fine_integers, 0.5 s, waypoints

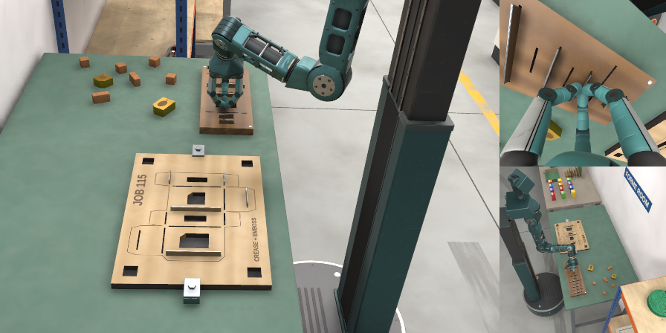R 330 -189 38, 0 0 -100, 1 100 0, 0, tips 0 -10 153, 6 3 152, -6 3 151. Base. Camera 375 1215 853, -7 -80 -59, -100 4 6
33022,-18873,3765,94,31406,-5,0,0,-1005,15277,566,327,15156,-587,339,15052,0,0,0

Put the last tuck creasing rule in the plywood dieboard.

33094,-18674,7065,-41,31440,-7,4268,0,2326,12818,-2874,-1696,11624,2830,-1571,11741,-2,0,-3
